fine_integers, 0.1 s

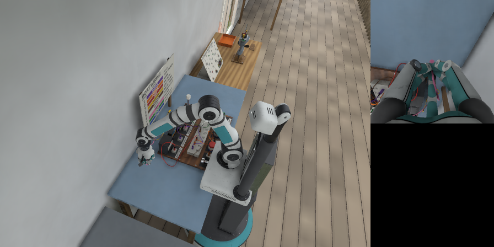R 529 174 954, 1 0 -100, 76 -65 0, 1, tips 0 -8 144, 8 -3 145, 5 7 145, -5 7 145, -9 -3 145. Base. Camera 70 810 2196, 21 -62 -76, -93 -37 4
52898,17427,95357,28530,13151,98,76,0,-834,14414,832,-270,14465,492,673,14454,-513,674,14464,-858,-295,14456,0,0,0

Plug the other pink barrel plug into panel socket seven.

50525,15983,100874,28068,14146,-52,2803,0,1466,12614,-2468,830,11365,-1509,-2127,11354,1487,-2126,11364,2342,805,11356,-12,5,1
